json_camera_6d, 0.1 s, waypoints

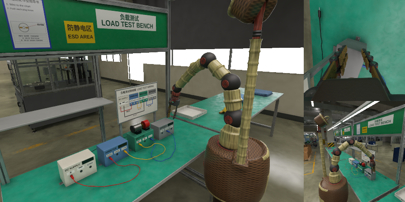R 182 140 1673, -14 91 38, 85 31 -43, 43. Base. Camera 785, -3 -96 -29
{"arm": {"position": [0.182, 0.140, 1.673], "rotation": [0.509, -0.262, 0.820, 0.849, 0.310, -0.428], "gripper": 0.043}, "base": [0.000, 0.000, 0.000]}

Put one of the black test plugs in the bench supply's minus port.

{"arm": {"position": [0.201, 0.128, 1.762], "rotation": [0.711, -0.225, 0.667, 0.690, 0.410, -0.597], "gripper": 0.043}, "base": [0.000, 0.000, 0.000]}
